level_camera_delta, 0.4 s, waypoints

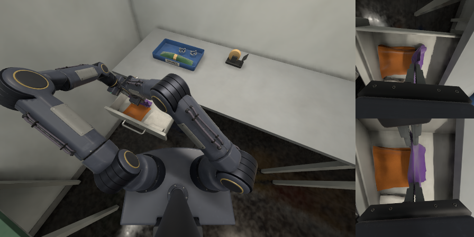R -236 648 459, -6 96 27, 41 -23 88, 3. L -335 632 505, 25 96 13, 41 -23 88, 4. Base. Head 0 63. Camera 1487, 0 89 45, 100 0 0

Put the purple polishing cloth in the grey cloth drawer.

R487522470499500500497 L486526469498500501496 B500500500
